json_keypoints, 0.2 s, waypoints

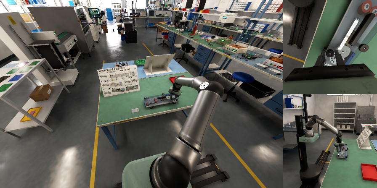R 582 -321 870, 0 0 -100, 85 53 0, 32. Base. Camera 12 132 1567, 70 -16 -70, -22 -98 0
{"arm": {"points": [581.7, -320.5, 990.4, 559.7, -334.9, 870.4, 604.2, -307.1, 870.4]}, "base": [0.0, 0.0, 0.000]}

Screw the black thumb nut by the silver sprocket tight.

{"arm": {"points": [582.1, -319.7, 990.7, 573.5, -325.3, 870.7, 591.2, -315.1, 870.7]}, "base": [0.0, -0.4, 0.000]}
